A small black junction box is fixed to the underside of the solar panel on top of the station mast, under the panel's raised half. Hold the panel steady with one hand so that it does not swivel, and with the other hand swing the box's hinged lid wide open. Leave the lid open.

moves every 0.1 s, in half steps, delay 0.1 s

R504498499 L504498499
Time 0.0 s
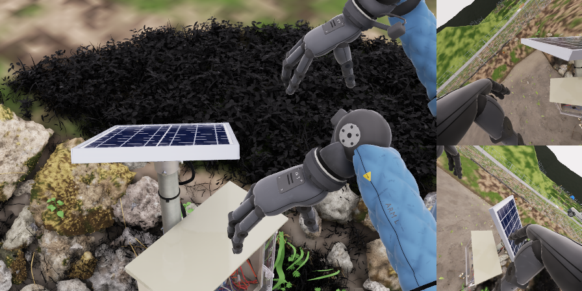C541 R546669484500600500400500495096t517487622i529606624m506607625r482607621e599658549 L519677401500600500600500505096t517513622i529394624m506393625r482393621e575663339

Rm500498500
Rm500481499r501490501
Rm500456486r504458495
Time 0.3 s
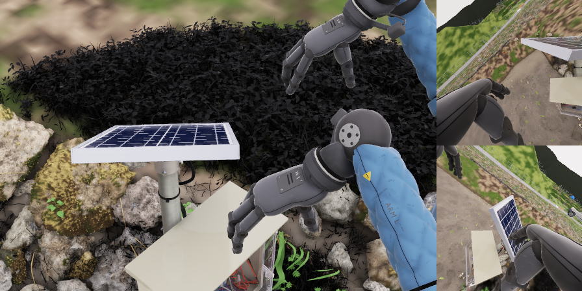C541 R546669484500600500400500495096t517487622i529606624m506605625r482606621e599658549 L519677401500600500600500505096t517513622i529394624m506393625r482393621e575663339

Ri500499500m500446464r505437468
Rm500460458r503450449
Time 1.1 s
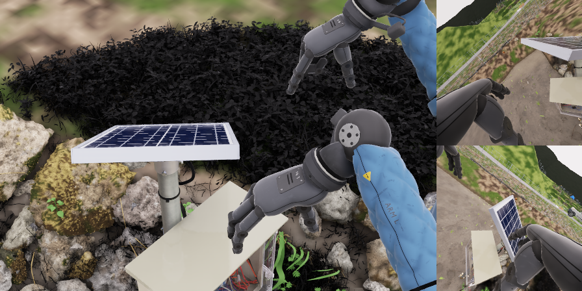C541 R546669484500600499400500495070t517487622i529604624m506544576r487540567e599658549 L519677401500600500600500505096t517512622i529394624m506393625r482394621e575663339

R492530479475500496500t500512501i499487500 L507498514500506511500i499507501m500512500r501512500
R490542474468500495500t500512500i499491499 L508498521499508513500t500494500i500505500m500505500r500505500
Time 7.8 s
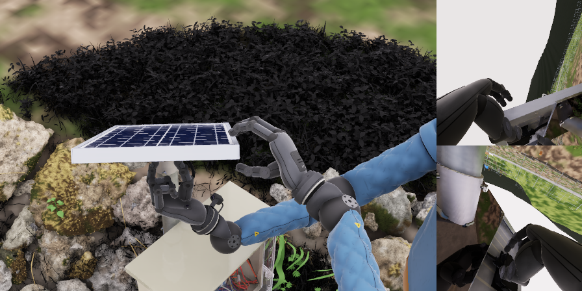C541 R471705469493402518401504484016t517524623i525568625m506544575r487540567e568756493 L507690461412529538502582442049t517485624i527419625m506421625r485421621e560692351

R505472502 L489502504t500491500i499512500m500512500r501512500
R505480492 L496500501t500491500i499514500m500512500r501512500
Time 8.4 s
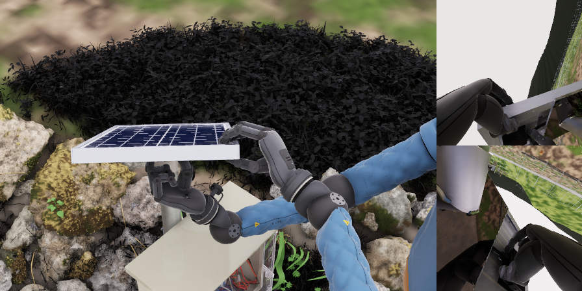C541 R471701469493402518401504484016t518524623i525568625m506544575r487540567e568756493 L504691463412528539501582442021t517473624i525436626m506435626r486436622e560693353

Lt504470488i498521492m500513496
Rt498501500 Lt504467485i498523491m500513495r501507498
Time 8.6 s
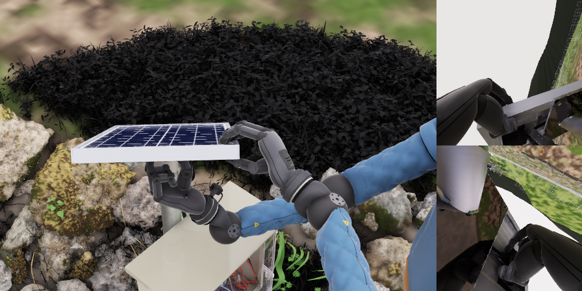C541 R471701469493402518401504484016t518523624i525568625m506544575r487540567e568755493 L504691463412528539501582442020t517472623i525436625m506435625r486435621e560693353

Rt499503500i500498500 Lt505465485i498524491m500514495
Rt499505500i500496500
Rt499505500i500496500
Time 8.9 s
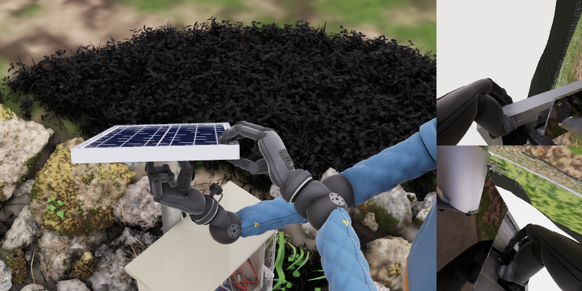C541 R471700469493402518401504484015t518524624i525567625m506544575r487540567e568755493 L504691463412528539501582442018t517471623i525437625m506436625r486436621e560693353

Rt499505500i500496500
Rt498505500i499496500
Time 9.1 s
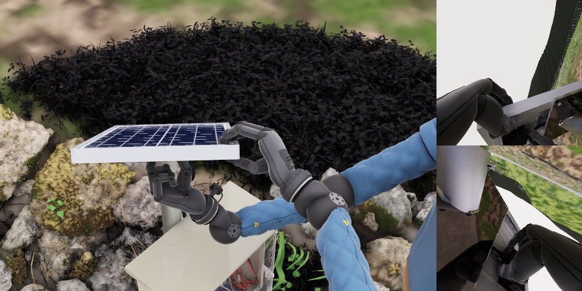C541 R471700469493402518401504484011t518526624i525565625m506544575r487540567e568755493 L504691463412528539501582442018t517471623i525437625m506437625r486436621e560693353

Rt498506499i499496500 Lt505466486i498522491m500513495
Rt498507499i500501500
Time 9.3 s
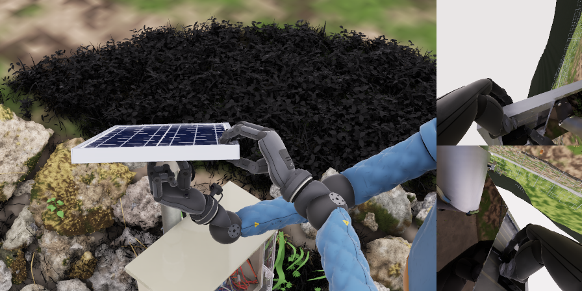C541 R471700469493402518401504484009t519528624i525563625m506544575r487540567e568755493 L504691463412528539501582442018t517471623i525437625m506437625r486436621e560693352

Ri500501500
Rt498505500 Lt505467486m500512495
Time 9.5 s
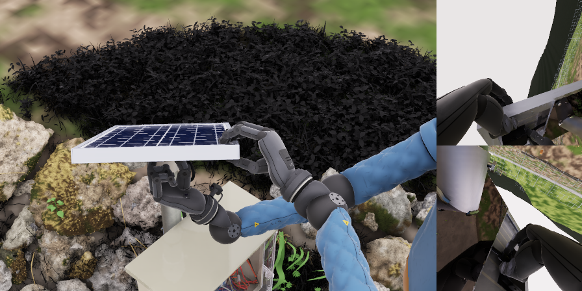C541 R471700469493402518401504484006t519531624i525564625m506544575r487540567e568755493 L504691463412528539501582442018t517471623i525437625m506437625r486436621e560693352

Rt498505500
Rt498506500
Rt498507499
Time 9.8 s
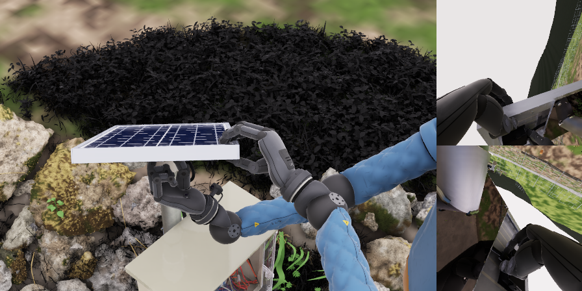C541 R471701469493402518401504484004t519533625i525564625m506544575r487540567e568755493 L504691463412528539501582442018t517471623i525437625m506436625r486436621e560693352

Rt498509497i499493498
Rt500522491i498480492m500500497r500500498
Rt502533484i497469485r500500497
Rt503536481i497467482m500500497r500500497
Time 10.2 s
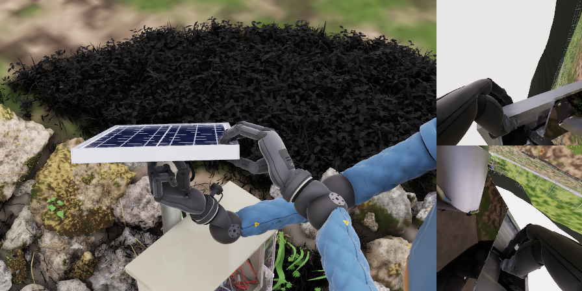C541 R471700469493402518401504484000t519536624i525561624m506544573r487540566e568755493 L504691463412528539501582442018t517471623i525437625m506436625r486436621e560693352

Rm500500497r500500497
Rm500500497r500500497
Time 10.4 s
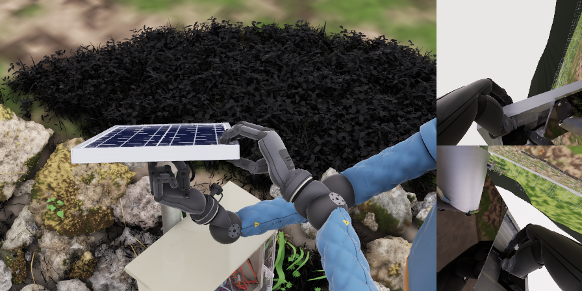C541 R471700469493402518401504484000t519537624i525561624m506544572r487540564e568755493 L504691463412528539501582442018t517471623i525437625m506436625r486436621e560693352

Rm500500497r500500497
R502502493i497468482m500500497r500500497
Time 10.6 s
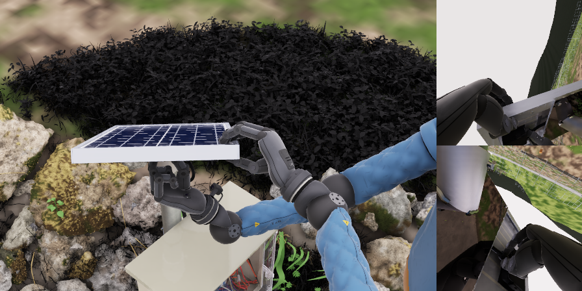C541 R471700469493402518401504483000t519537623i525561624m506544570r487540562e568755493 L504691463412528539501582442018t517471623i525437625m506436625r486436621e560693352

R500506489
R501510485m500500497r500501497
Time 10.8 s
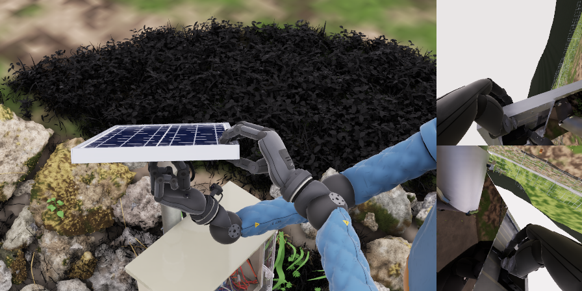C541 R471700469494402518401503483000t519537623i525561624m506544568r487540560e568755493 L504691463412528539501582442018t517471623i525437625m506437625r486436621e560693352

R501516478
R502518476t502533483m500500497
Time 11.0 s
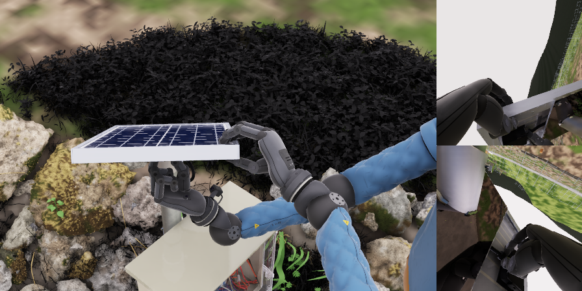C541 R471703467493402518401504483000t518546620i524554622m506544566r487541558e568755492 L504691463412528539501582442018t517471623i525437625m506436625r486436621e560693352

R504510482t503522488i498478488m500501498r500501499
R505510485t505522488i498477487
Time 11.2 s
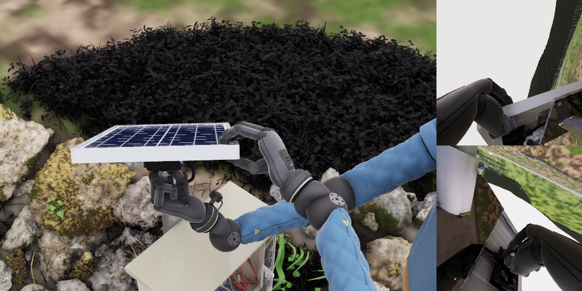C541 R471704465493402518401504484000t515548619i524552621m506544564r487541557e568755491 L504691463412528539501582442018t517471623i525437625m506436625r486436621e560693353

R503508486502500499500t503493505i500506504m500499511r500499509
R502504489i501510507
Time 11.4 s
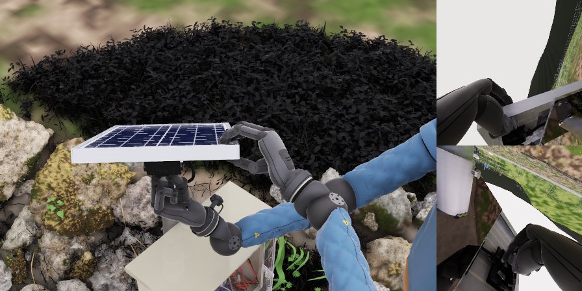C541 R471705464493402517401504484000t513551619i524547620m506544566r487541559e568755490 L504691463412528539501582442018t517471623i525437625m506436625r486436621e560693353

Ri500507505
Ri500502503
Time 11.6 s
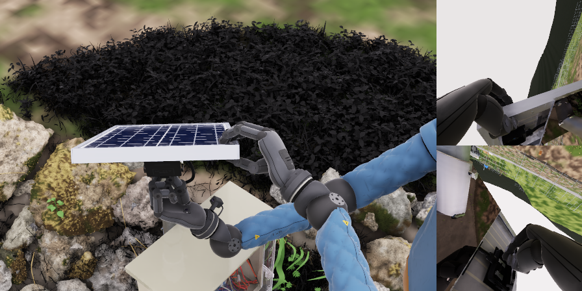C541 R471706463493402517401504484000t513549621i524549623m506543573r487540565e568755490 L504691463412528539501582442018t517471623i525437625m506436625r486436621e560693353

Rt505502500i500497499m500500501 L504498499500500500500
Rt506515493i499485491m500500498r500500498
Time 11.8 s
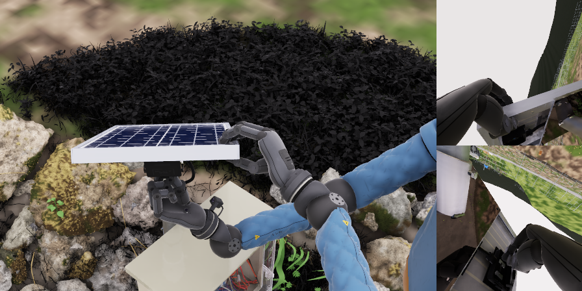C541 R471706463493402517401504484000t513548621i524548624m506544574r487540566e568755489 L504691463412528539501582442018t517471623i525437625m506436625r486436621e560693353

Rt507523487i498478485m500500497r500500497
Rt507527483i498475482m500500497r500500497
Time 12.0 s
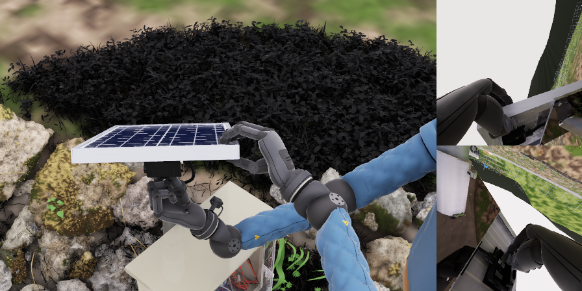C541 R471706463493402517401504484000t512551620i523544621m506544573r487540565e568755489 L504691463412528539501582442018t517472623i525437625m506437625r486436621e560693353

Rt507524485i498478485m500500497r500500497
Rt506520488i499485489m500500497r500500497
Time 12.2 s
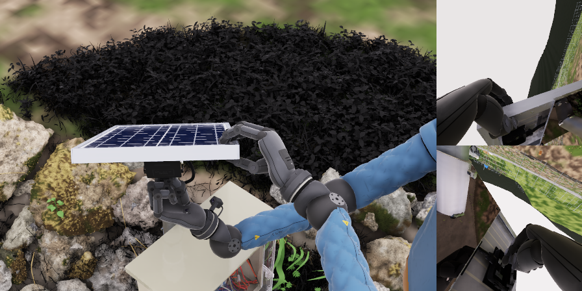C541 R471706463493402517401504484000t512555618i523536617m506546572r487540563e568755490 L504691463412528539501582442018t517472623i525437625m506437625r486436621e560693353

Rt505512494i500494496m500500497r500500497
R504500492t504505499i500500499m500500497r500500497
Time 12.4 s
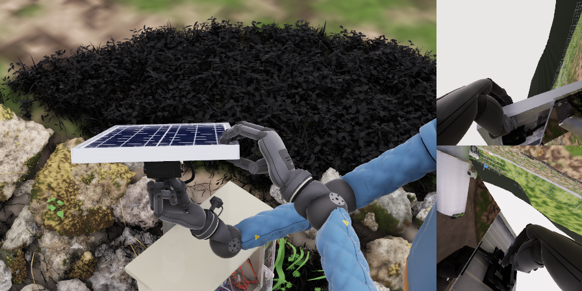C541 R471706463493402517401504484000t512555617i523536617m506547571r487540561e568755490 L504691463412528539501582442018t517472623i525437625m506437625r486436621e560693353

R504502482502500499500t503498503i501507503m500500497r500501497
R505500473504500500500t501491505i501513505m500500497r500501497 L503498497
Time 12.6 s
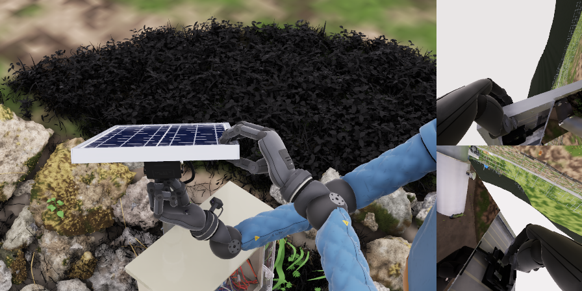C541 R471706462493402517401505484000t512554618i523539618m506547570r487541559e568755489 L504691463412528539501582442018t517472623i525437625m506437625r486436621e560693353

R506498470t501491504m500500497
R506498470504500500500m500499498r500501500
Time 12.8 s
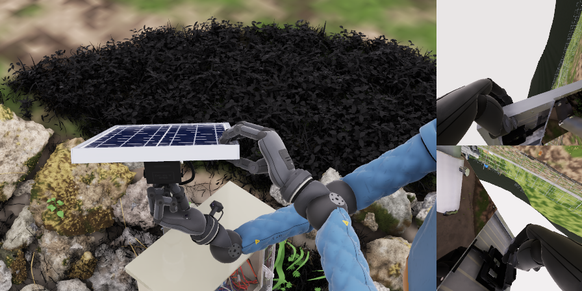C541 R471706458493401515401505484000t512552620i523544619m506548569r487541557e567754487 L504691463412528539501582442018t517472623i525437625m506437625r486436621e560693352

R505498466504500500500t501493503m500497500r500500502
R505498466504500500500i501508503r500500503
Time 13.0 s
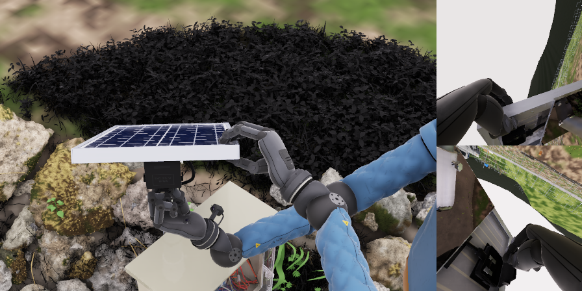C541 R471706455493401513401505484000t511550621i523545620m506547569r487542558e567754485 L504691463412528539501582442018t517472623i525437625m506437625r486436621e560693352

R505496466504500500500t500494502m500497500
R505494466506500500500t500495501r500500502
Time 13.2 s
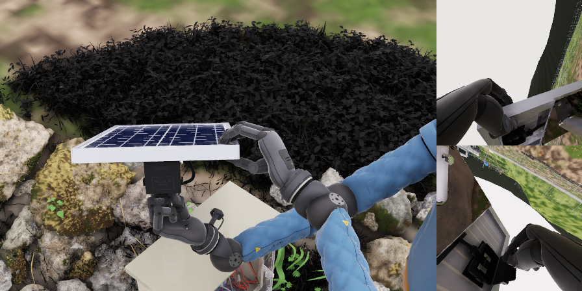C541 R471707451493401512401505484000t511549622i524546620m506546569r487542560e567753483 L504691463412528539501582442018t517472623i525437625m506437625r486436621e560693352

R505492468m500498499e489482487
R505490473e488480492
